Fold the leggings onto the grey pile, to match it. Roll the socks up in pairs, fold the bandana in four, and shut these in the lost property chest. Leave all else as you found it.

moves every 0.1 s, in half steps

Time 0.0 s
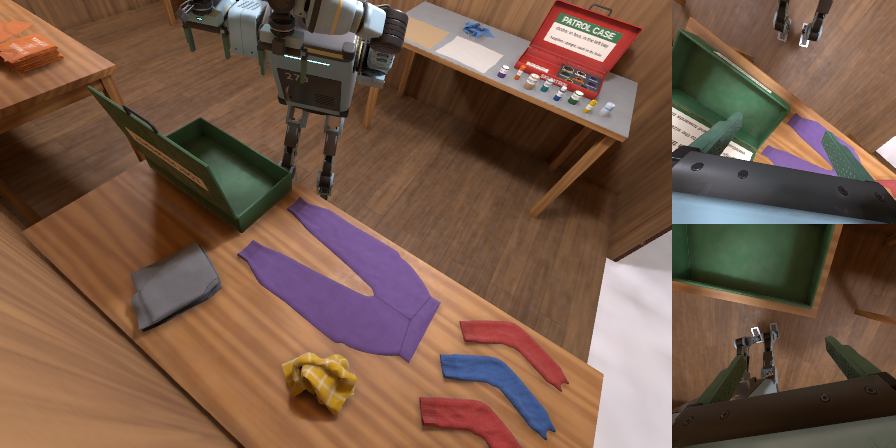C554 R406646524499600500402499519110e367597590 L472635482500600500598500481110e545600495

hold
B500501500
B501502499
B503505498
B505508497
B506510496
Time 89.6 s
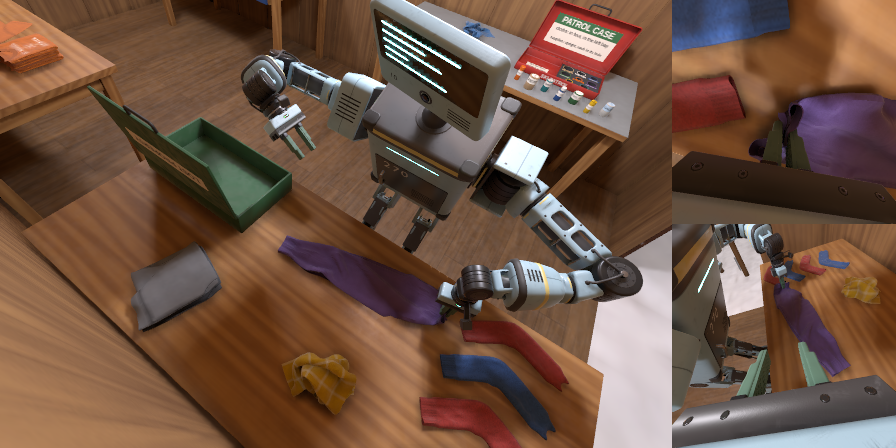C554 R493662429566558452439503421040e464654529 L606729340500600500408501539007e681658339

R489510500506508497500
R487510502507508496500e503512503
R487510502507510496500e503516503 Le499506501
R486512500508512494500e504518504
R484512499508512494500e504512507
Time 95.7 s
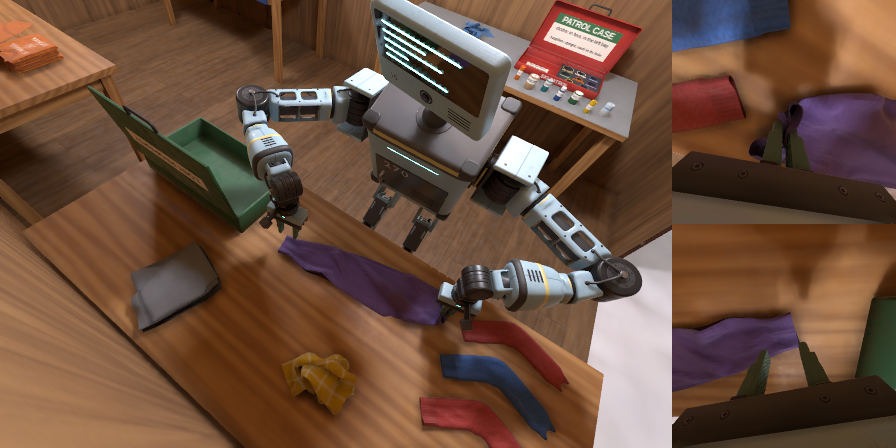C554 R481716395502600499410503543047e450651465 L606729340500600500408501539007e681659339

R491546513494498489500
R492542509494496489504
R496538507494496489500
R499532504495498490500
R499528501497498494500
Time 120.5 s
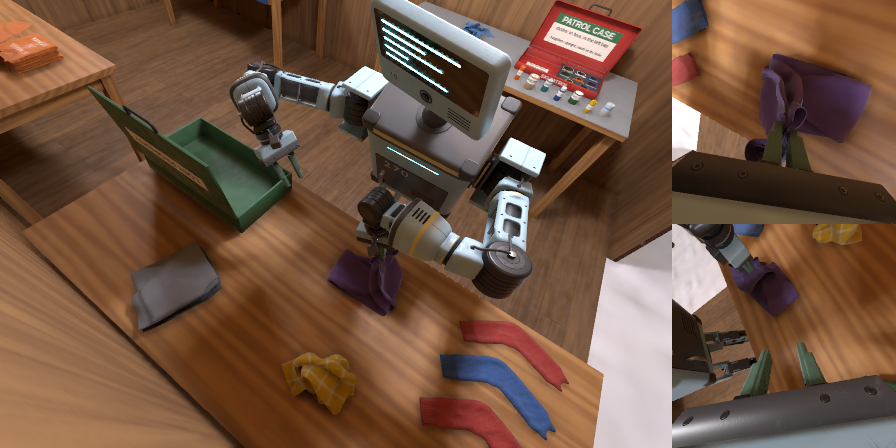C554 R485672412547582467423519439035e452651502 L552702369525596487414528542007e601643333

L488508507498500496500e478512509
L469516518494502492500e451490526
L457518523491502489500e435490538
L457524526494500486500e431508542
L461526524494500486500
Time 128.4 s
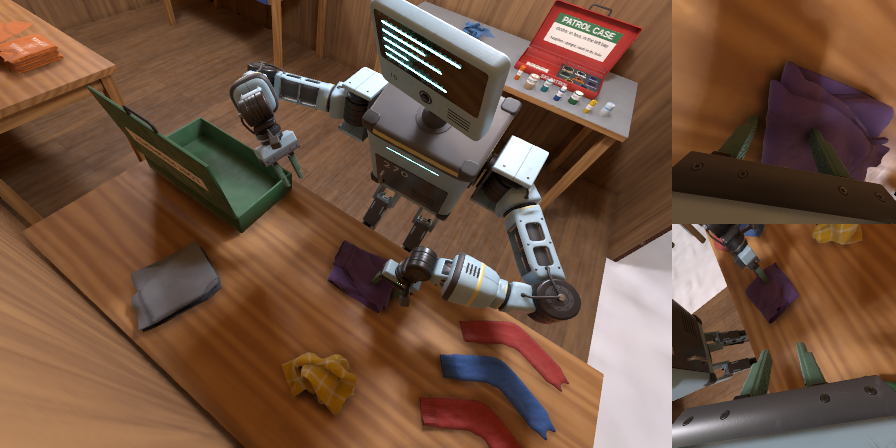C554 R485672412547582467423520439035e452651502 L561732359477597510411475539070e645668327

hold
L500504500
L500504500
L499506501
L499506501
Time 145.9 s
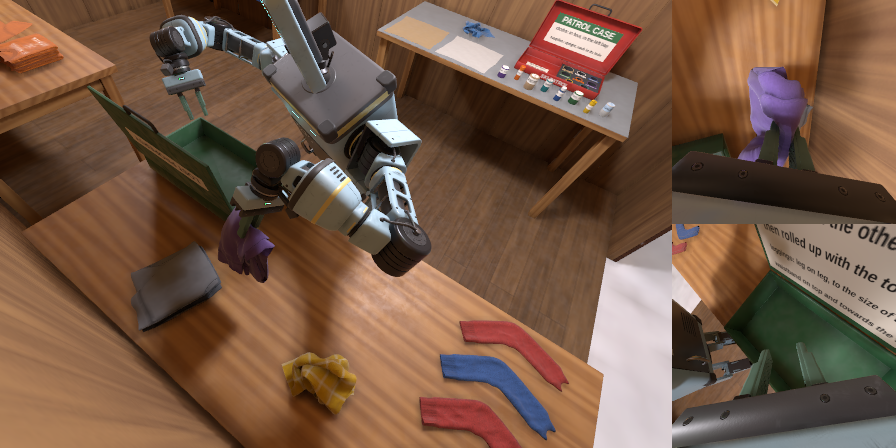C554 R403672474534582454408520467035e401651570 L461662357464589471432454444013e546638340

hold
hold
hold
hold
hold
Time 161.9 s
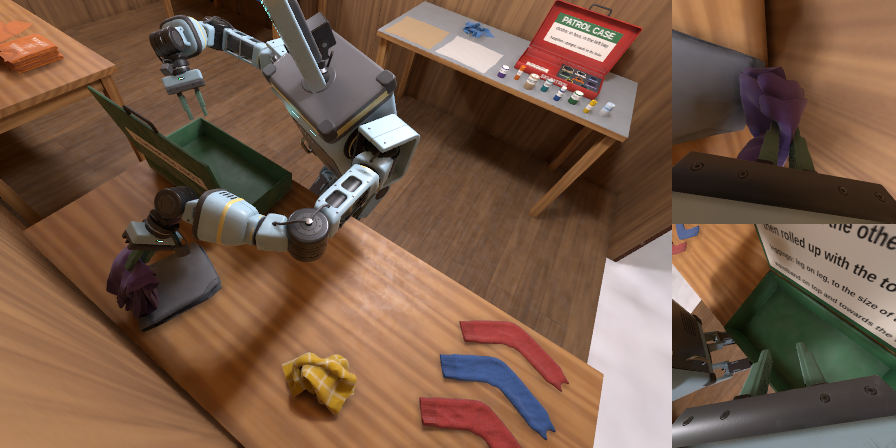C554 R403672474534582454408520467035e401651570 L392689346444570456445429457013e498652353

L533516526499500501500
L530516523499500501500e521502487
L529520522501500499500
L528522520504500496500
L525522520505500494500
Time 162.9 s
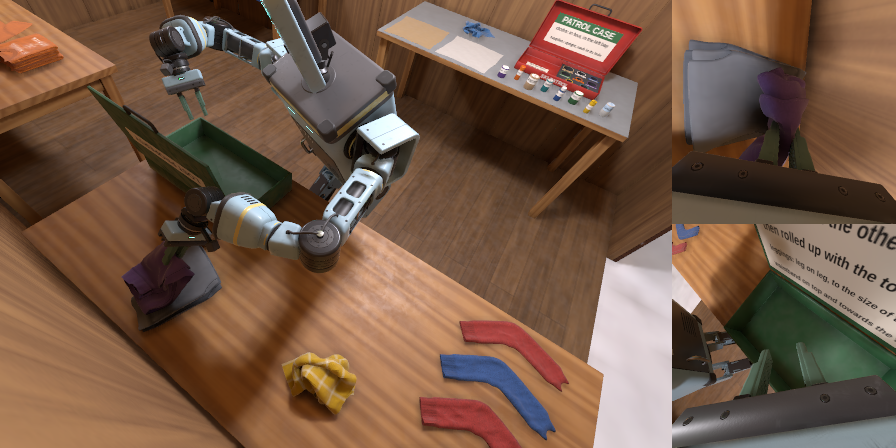C554 R403672474534582454408520467035e401651570 L407702357450577461439437452013e505656348

L513516509503500494500
hold
hold
hold
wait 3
L509516508504500496500
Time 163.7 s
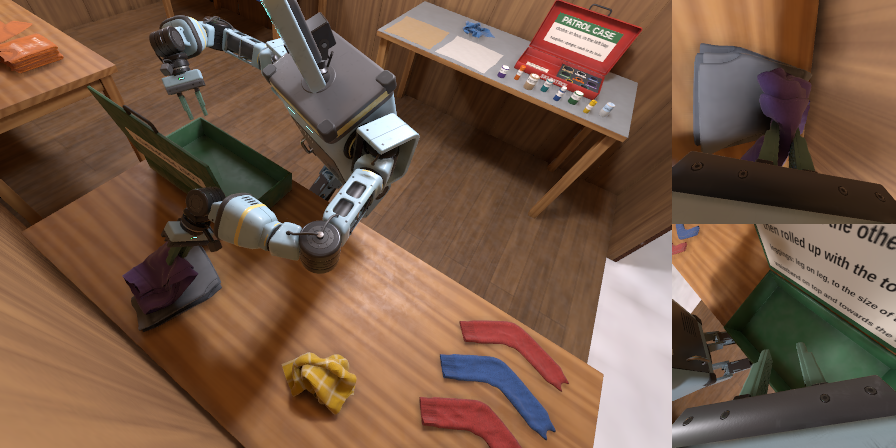C554 R403672474534582454408520467035e401651570 L408703358451579462438439451013e505657348

L518530516508500491500e500504500
L520536519508500488500e500504500
L518532516508500488500
L516532515508500488500
L515530514508500488500
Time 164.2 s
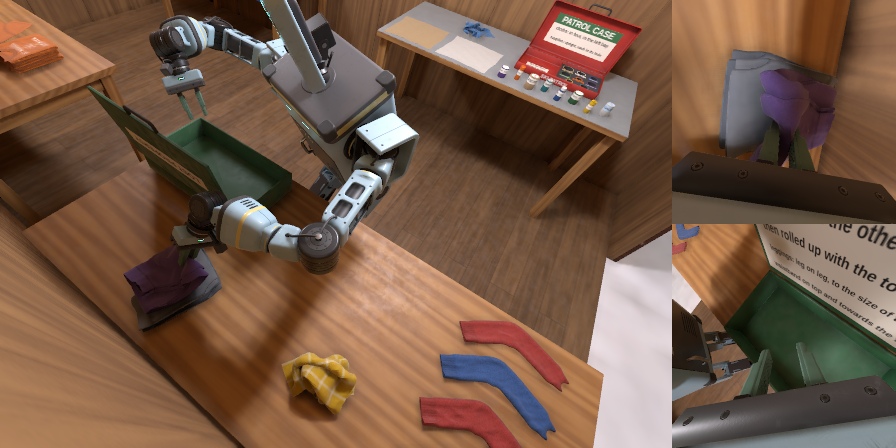C554 R403672474534582454408520467035e401651570 L412712362460586469432449447013e505659348

L512526511507500490500
L510524510505500494500
L507522510504500496500
L509520508504500496500
L507518507505500494500
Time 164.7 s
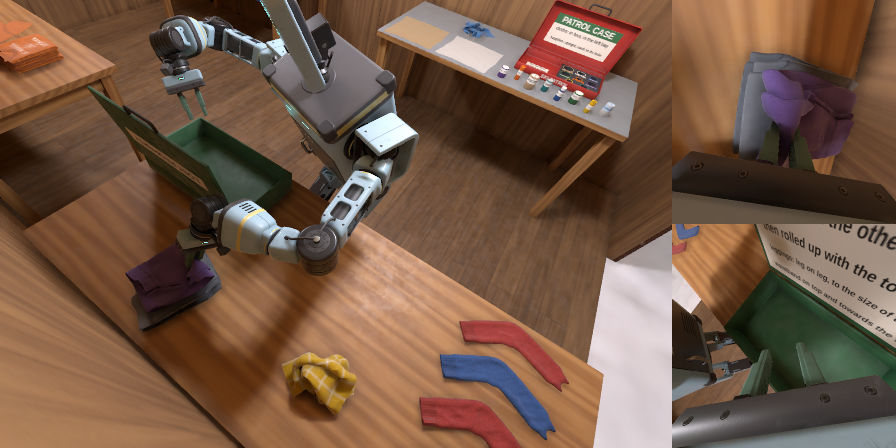C554 R403672474534582454408520467035e401651570 L415718364464589473430455445013e504662349

L506518505505500494500
L503516506503500494500
L503514503503500494500
L503508503
L501504501
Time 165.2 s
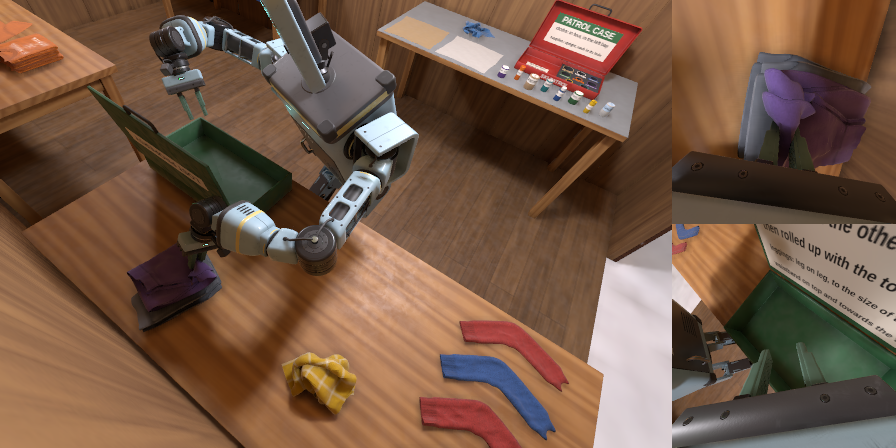C554 R403672474534582454408520467035e401651570 L415721365468591475428459444013e504663349

hold
hold
L504502501505500494510
L507502504509500487514
L509500505512500484500
L507498507512500484513
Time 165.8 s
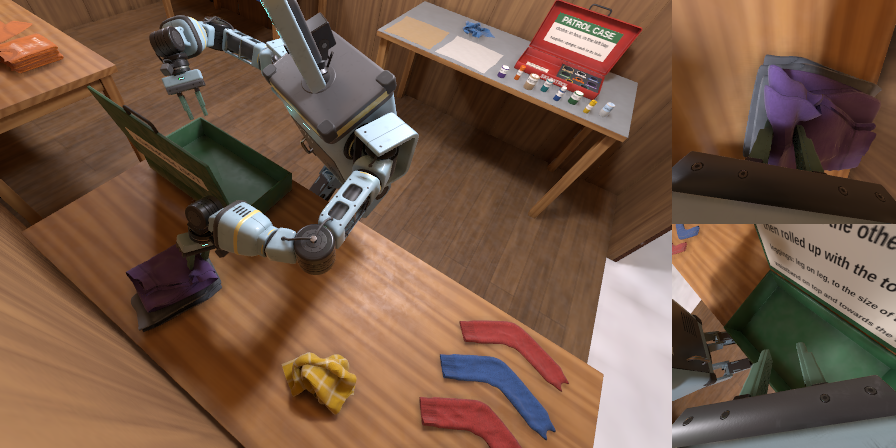C554 R403672474534582454408520467035e401651570 L417722366474595480426468441027e503663350

L509498508511500485500
L509498508511500485510
L510500507511500485500e489492506
L510500507511500485509
L513498509512500484500
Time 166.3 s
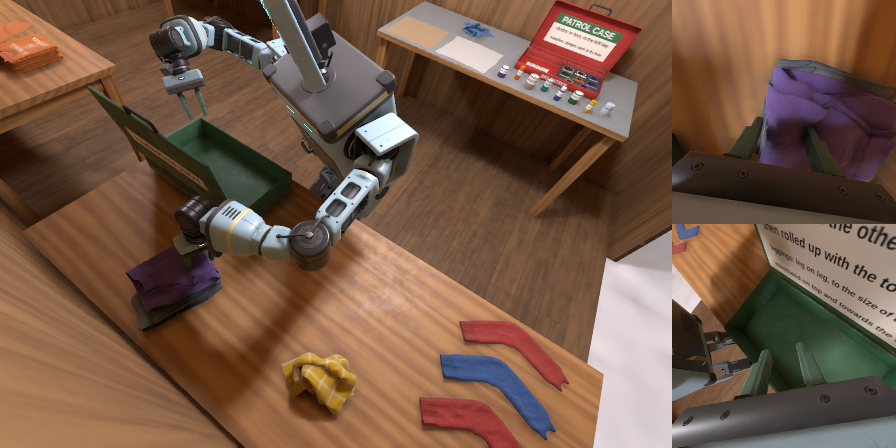C554 R403672474534582454408520467035e401651570 L419722368488599490422484439060e500662352

L515496511512500484510
L513496509511500485500
L513496509511500485500
L513494512511500485500
L515494514511500485500
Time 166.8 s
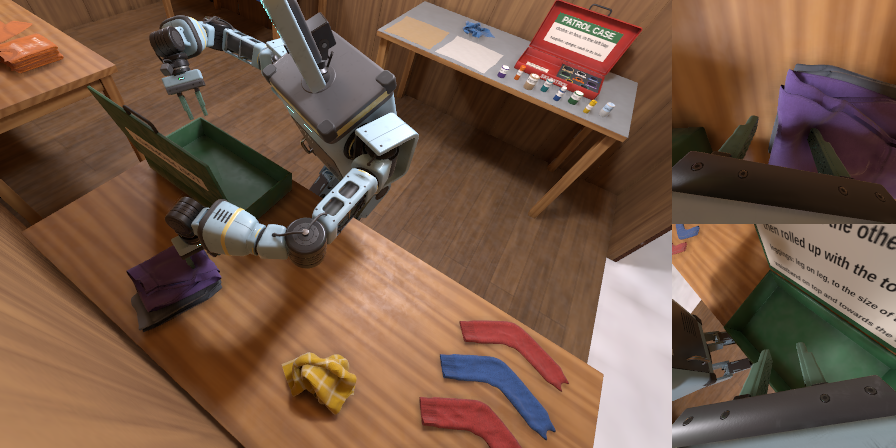C554 R403672474534582454408520467035e401651570 L423720371501600501421502438070e497662353

L515492511509500487500
L512492508510500490500
L509486503505500494500
L506480500
L501472496499500501500
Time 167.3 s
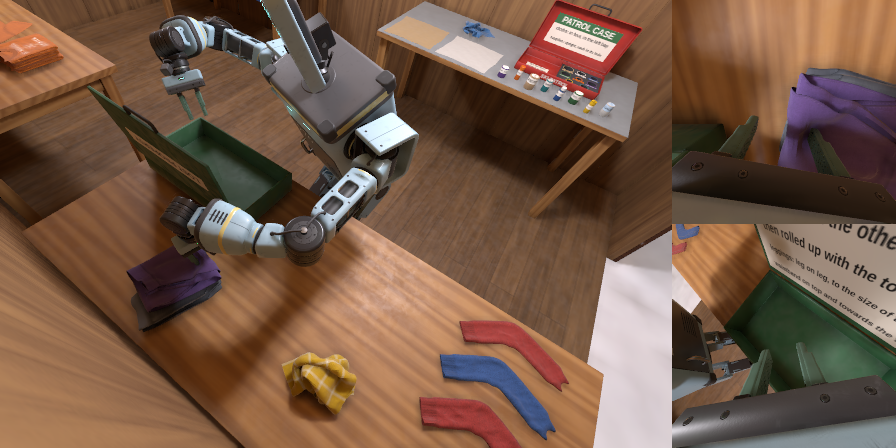C554 R403672474534582454408520467035e401651570 L426717373509599507422512439070e496661354

L498464496497498503500
L498456493
L500454489497500503500
L503456476495500506500
L512460464493500507500
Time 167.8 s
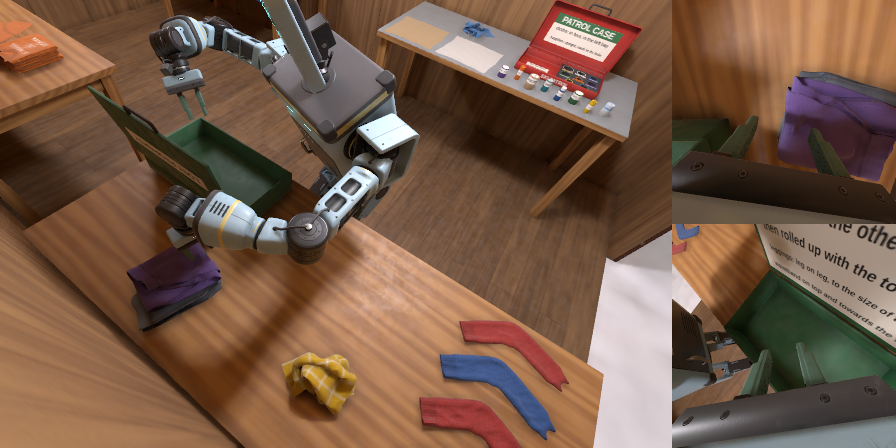C554 R403672474534582454408520467035e401651570 L426706370505600504422507438070e498655352

L517462458495500509500
L517460458493500510500
L517460458493500510500
L516462457492500509500
L516462457492500509500
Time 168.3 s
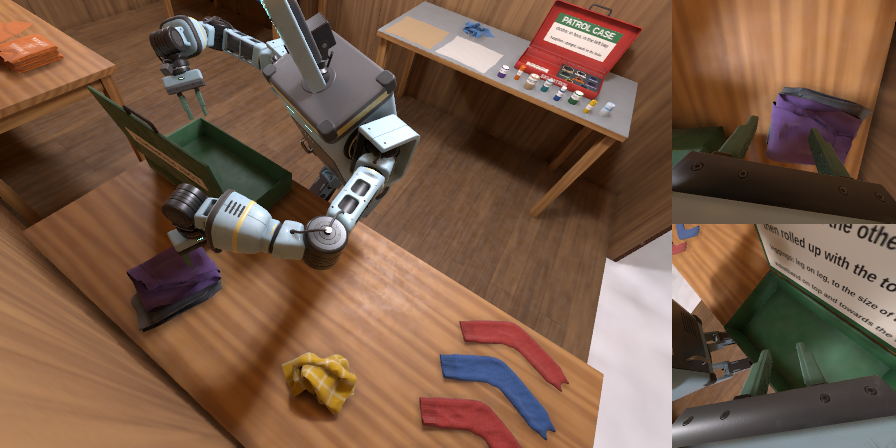C554 R403672474534582454408520467035e401651570 L430696359497600498422496438070e507650347

L516460460492500509500
L517460458493500510500
L516464460495500509500
L509478476496500504500
hold
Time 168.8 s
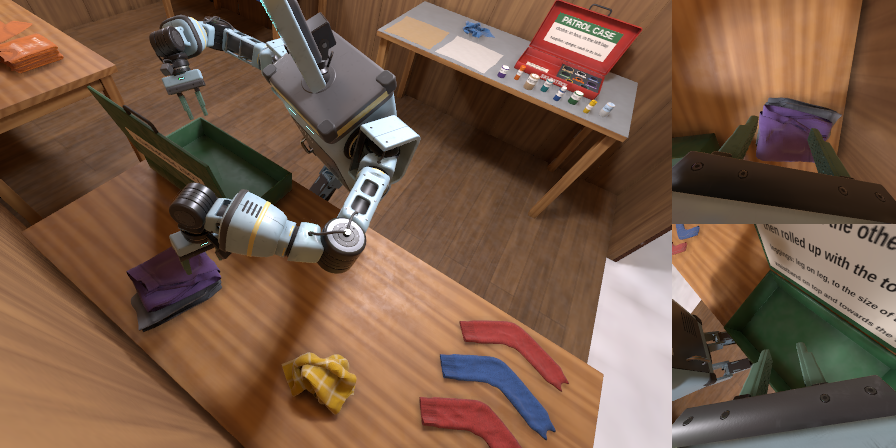C554 R403672474534582454408520467035e401651570 L434686349489599492422486439070e515647344

L500500500
hold
R501500501 L503498500500502500495
R512500508 L513494507500508500500
R522500515 L526486513501512499491
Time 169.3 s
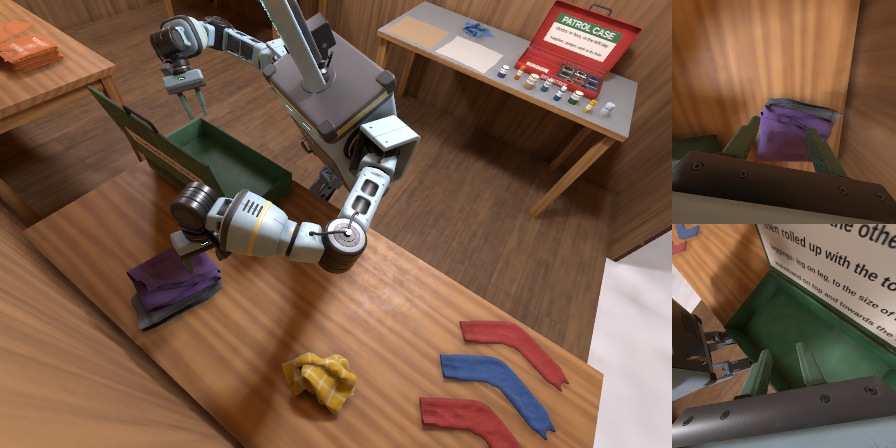C554 R404672475534582454408520467035e402651571 L435686349489599492421487441065e516647343

R526500519 L534480516503516497500e527486492
R528500520 L536480517503518497495
R528500520 L534482516501516496500
R527500517 L534484516501516496495
R527500517 L533480517503518497500
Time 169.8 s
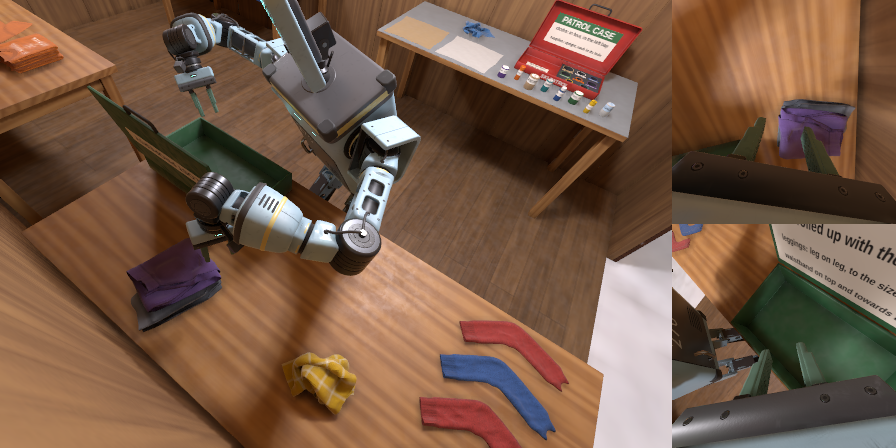C554 R411672480534582454408519467035e406651577 L444681354491599495412490453050e523644341

R526500519 L534480516503518497495
R526500519 L534482516501516496500
R525500518 L532484516501514496500
R516500512 L520490511501510499500
L507496504
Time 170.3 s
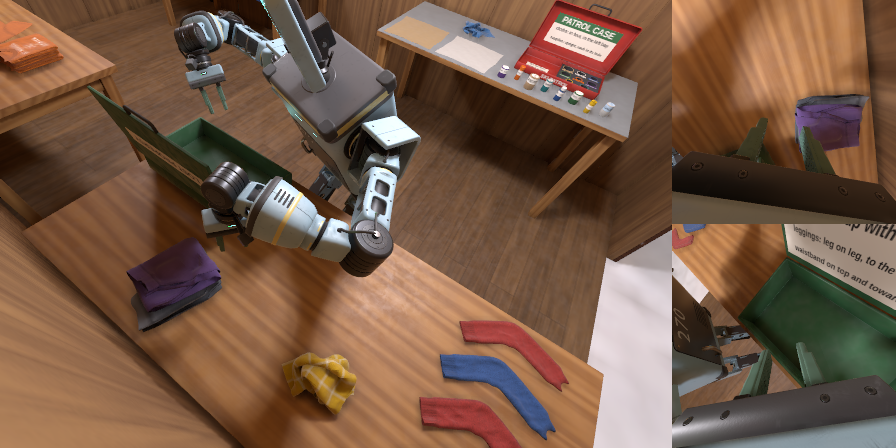C554 R417672484534582454407519467035e411650582 L453676358493600497406492466045e528643340

hold
hold
hold
hold
B499503502
B497507506
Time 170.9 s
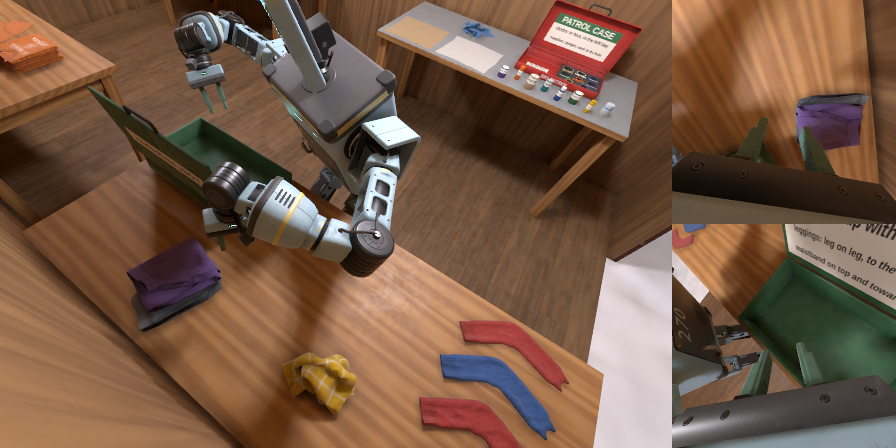C554 R417672484534582454408520467035e411650582 L453676358493600497406492466045e529643340

B495513511
B493518516
L503500497 B492523520
B490526524
B489530527
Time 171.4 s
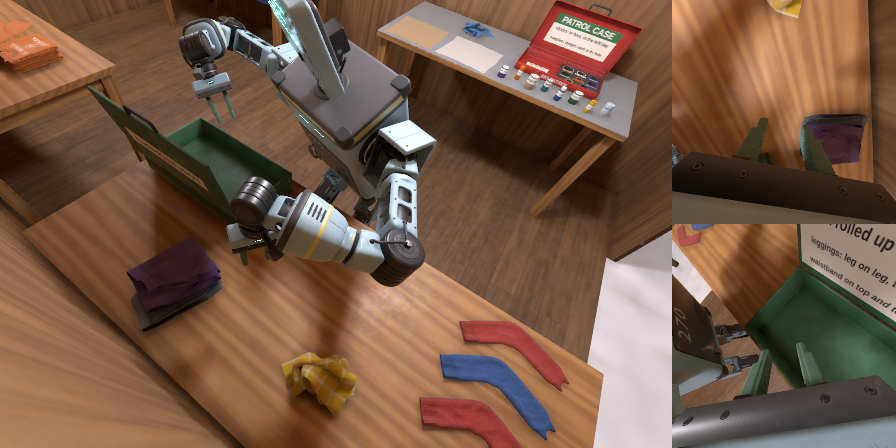C554 R426672471537582456410520461035e414650569 L470676348493600497409492460045e547643335

B487533529
B486535531
B486536532
B486536533
B486536533
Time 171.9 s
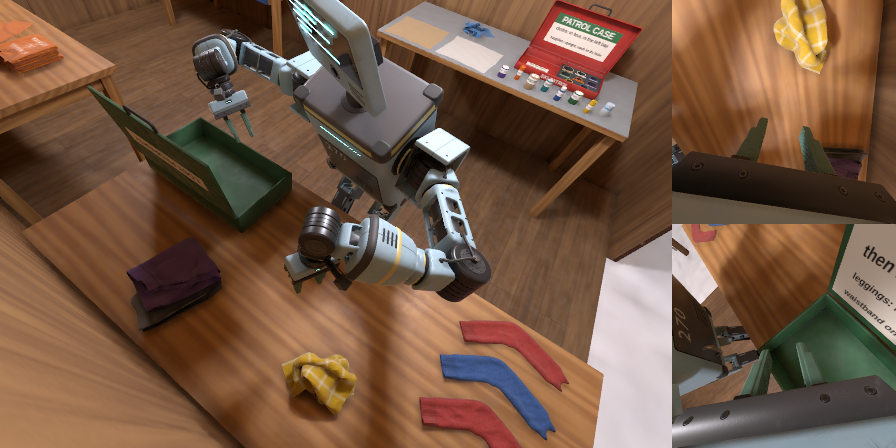C554 R446672450542582461415520451035e421650545 L503676332493600496414492450045e581643329

B486536532
B487534530
B488531528
B489528526
B490525522
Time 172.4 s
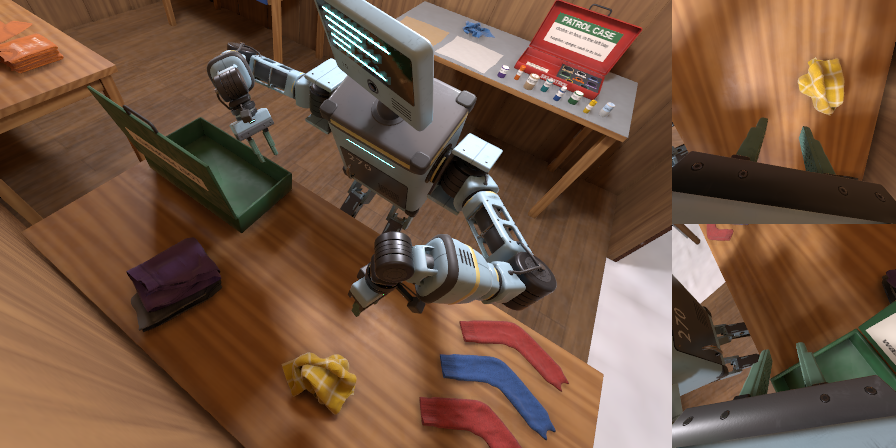C554 R466672432546582465421520442035e431650524 L536676321494600495420492440045e613643327

B492521518
B494516514
B496510510
B498505505
hold
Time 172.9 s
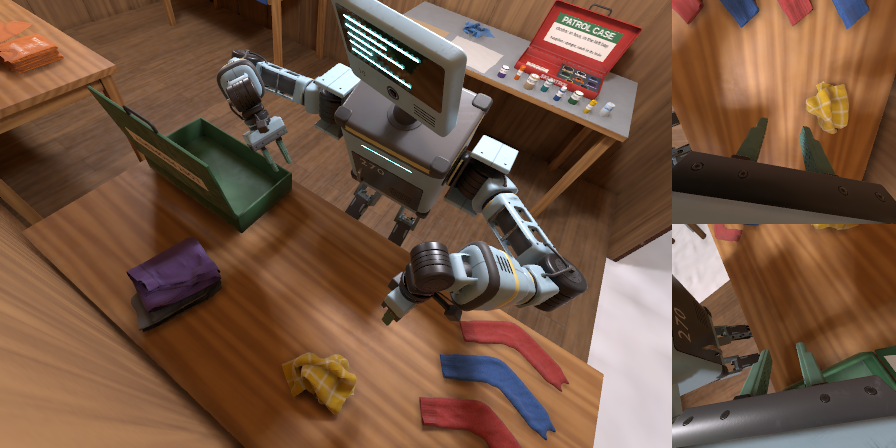C554 R475672425547582468424519438035e436650516 L551676318494600495423492437045e628643327

hold
hold
hold
L507500501500502500500
L534500505501510499500
